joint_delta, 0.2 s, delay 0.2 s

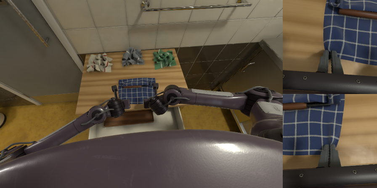R joints 43 44 -84 115 -46 -66 128, 409 -102 141, 51 0 -86, 0 -100 0, 2. L joints 14 38 -59 115 -13 -74 78, 416 80 141, 50 -1 -86, 0 -100 1, 6. Torso joints 770. Base. Camera 117 -7 788, 47 -5 -88, -11 -99 0

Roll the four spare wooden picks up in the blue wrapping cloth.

R489495540499448503519501 L482482541503472486488499 B500500500
